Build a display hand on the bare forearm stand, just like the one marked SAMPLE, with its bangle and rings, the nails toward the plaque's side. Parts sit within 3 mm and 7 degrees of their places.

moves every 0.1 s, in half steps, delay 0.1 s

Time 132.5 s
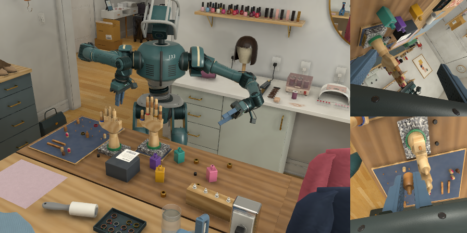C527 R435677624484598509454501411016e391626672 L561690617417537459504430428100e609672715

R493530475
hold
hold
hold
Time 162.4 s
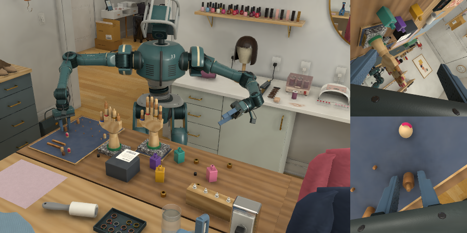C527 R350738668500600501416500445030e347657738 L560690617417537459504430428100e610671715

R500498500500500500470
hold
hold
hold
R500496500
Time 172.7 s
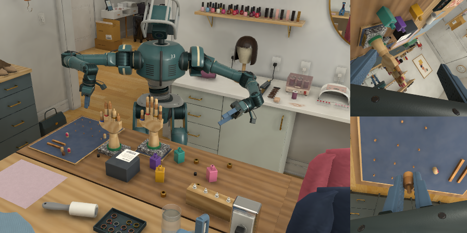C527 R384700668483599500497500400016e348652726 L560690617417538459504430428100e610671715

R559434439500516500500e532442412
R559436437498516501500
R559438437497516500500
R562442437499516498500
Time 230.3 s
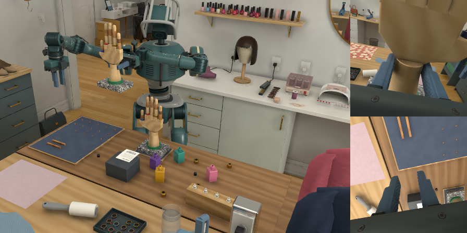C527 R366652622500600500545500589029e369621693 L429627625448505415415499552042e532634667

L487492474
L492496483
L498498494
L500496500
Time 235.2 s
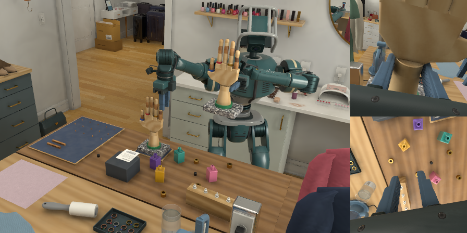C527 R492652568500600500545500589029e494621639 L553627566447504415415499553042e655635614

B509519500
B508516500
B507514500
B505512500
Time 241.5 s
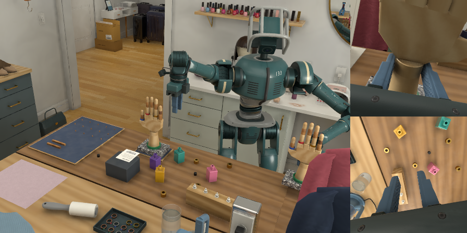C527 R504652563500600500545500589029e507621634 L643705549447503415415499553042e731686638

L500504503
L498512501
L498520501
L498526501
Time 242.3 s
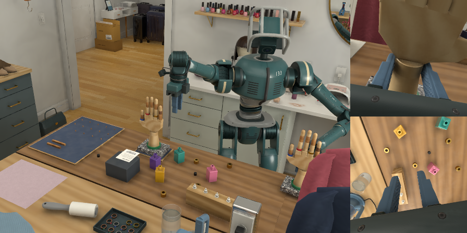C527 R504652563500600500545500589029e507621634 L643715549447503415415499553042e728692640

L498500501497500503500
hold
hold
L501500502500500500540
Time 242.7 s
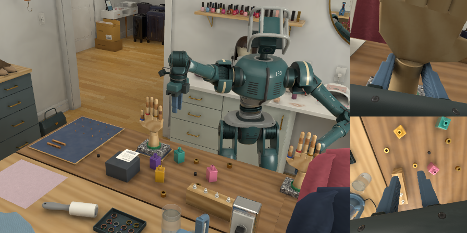C527 R504652563500600500545500589029e507621634 L642716549448502415415499552042e728693640

L501500502500500500540
L500506503500500500540
L500508503500500500540
L500504500500500500540
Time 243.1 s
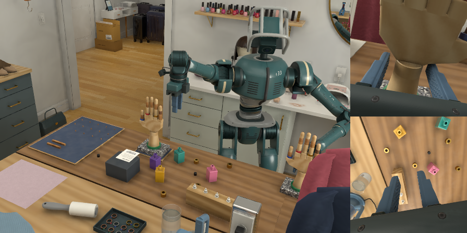C527 R504652563500600500545500589029e507621634 L642716549448502415415500552069e728693640

hold
hold
hold
hold
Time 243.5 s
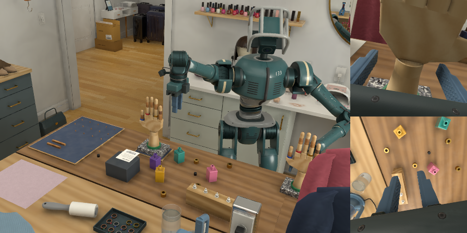C527 R504652563500600500545500589029e507622634 L643716549448502415415500552104e728693640

hold
L501500504
L512500521
L525498541
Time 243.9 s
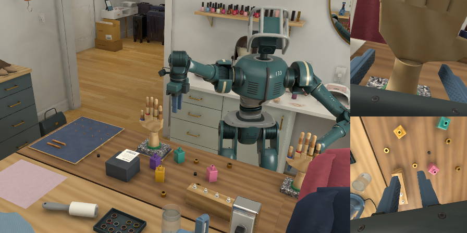C527 R504652563500600500545500589029e507621634 L643717551448502415415500552104e729693642

L534486558
L535470562
L525444550
L511420532
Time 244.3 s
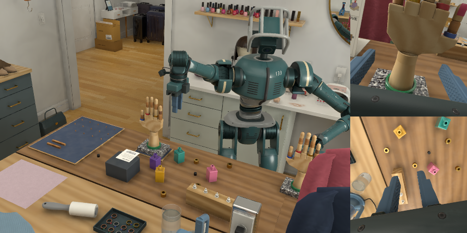C527 R504652563500600500545500589029e507621634 L650710563448502415415500552104e739687650

L498406517498500501500
L489404506e514448486
L485404497498500501500e508446475
L482410494
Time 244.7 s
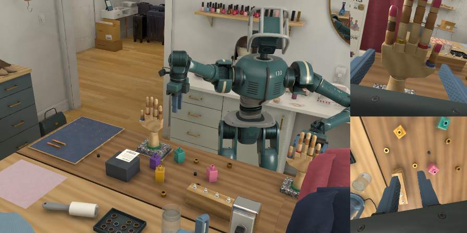C527 R504652563500600500545500589029e507621634 L649689565448501415415499552104e742676648

L481432492
L481456489
L489480493
L496494498
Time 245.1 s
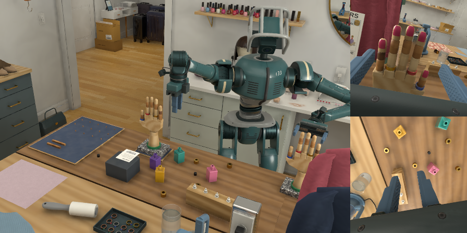C527 R504652563500600500545500589029e507621634 L645679563448501415415499552104e741671643

hold
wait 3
L502502499
hold
L500502497
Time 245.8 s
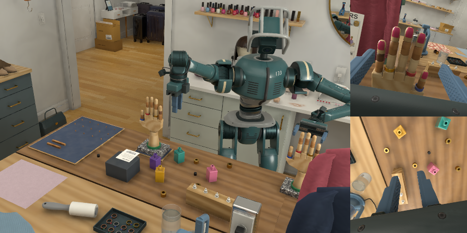C527 R504652563500600500545500589029e507621634 L645679563448501415415499552104e741671643

hold
hold
hold
L486500534
L477500560
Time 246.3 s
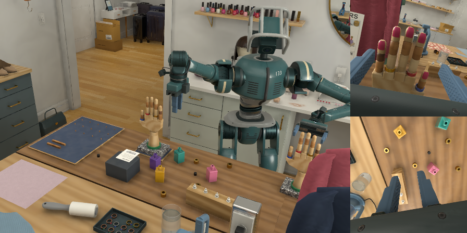C527 R504652563500600500545500589029e507621634 L645679563448501415415499552104e741671643

L484500547
hold
hold
hold
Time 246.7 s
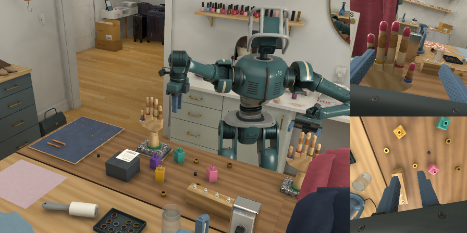C527 R504652563500600500545500589029e507621634 L642679571448501415415499552104e741672644

hold
hold
hold
hold
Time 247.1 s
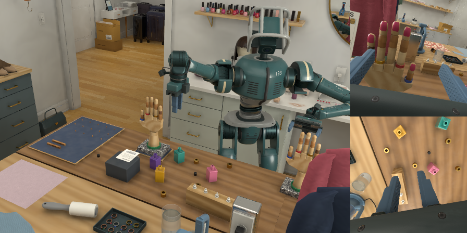C527 R504652563500600500545500589029e507621634 L642679571448501415415499552104e741672644

hold
hold
hold
hold
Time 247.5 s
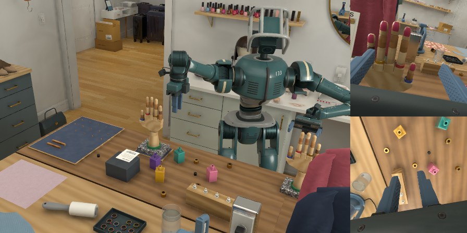C527 R504652563500600500545500589029e507621634 L642679571448501415415499552104e741672644

done
